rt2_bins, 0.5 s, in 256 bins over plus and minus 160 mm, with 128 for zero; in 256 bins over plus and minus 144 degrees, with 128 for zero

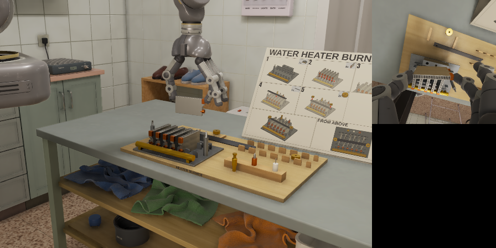R 592 34 161, 0 0 -100, 53 -85 0, 87, tips 0 -58 176, 30 94 176, 0 53 178, -30 96 176. Base. Camera -45 -833 389, 56 78 -28, 81 -58 1

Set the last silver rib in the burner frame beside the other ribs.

0 111 95 128 128 128 84 134 128 128 128 128 128 128 128 128 128 128 128 128 128 128 128
